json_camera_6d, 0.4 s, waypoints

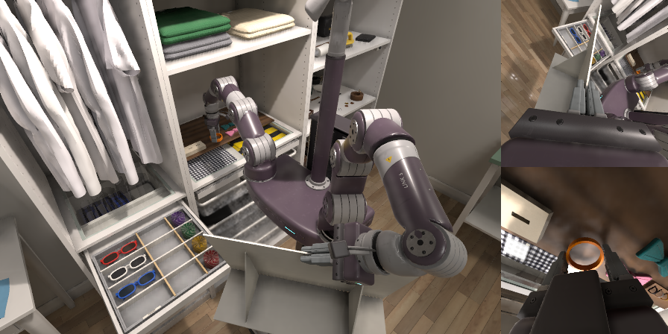R -190 -167 1583, 4 78 62, 11 -62 77, 67. L 117 174 570, -61 26 75, 16 -88 44, 7. Base. Camera 959, -4 -78 -63
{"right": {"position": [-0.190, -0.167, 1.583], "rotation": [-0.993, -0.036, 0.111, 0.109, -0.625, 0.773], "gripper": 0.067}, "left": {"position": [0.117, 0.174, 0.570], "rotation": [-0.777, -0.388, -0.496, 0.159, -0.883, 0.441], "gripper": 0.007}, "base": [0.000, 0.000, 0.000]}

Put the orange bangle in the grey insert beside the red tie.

{"right": {"position": [-0.181, -0.190, 1.541], "rotation": [-0.993, -0.035, 0.111, 0.108, -0.623, 0.775], "gripper": 0.057}, "left": {"position": [0.119, 0.175, 0.568], "rotation": [-0.779, -0.384, -0.496, 0.158, -0.885, 0.437], "gripper": 0.000}, "base": [0.001, 0.000, 0.000]}
